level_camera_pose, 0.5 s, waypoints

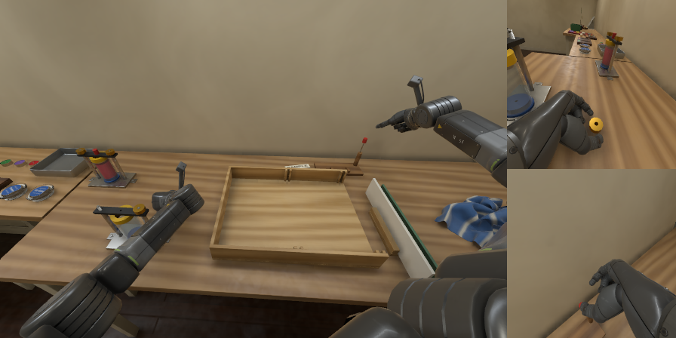R 491 341 676, -39 70 60, 84 0 54, 22, tips 15 21 124, 15 72 125, 6 43 74, -10 40 66, -21 39 59. L -315 557 505, -11 72 69, 99 0 16, 26, tips 15 -19 124, 15 -75 125, 6 -43 75, -10 -40 66, -21 -39 59. Base. Head -27 39. Camera 577, 0 64 77, 100 0 0
R623585419461570560584500554022t500500500i500500500m500500500r500500500l500500500 L421639376489572569599500516026t500500500i500500500m500500500r500500500l500500500 B500500500 E500500

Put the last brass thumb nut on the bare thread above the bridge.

Rt500499500 L421641377489572569599500516024t500497500i500503500 E501500
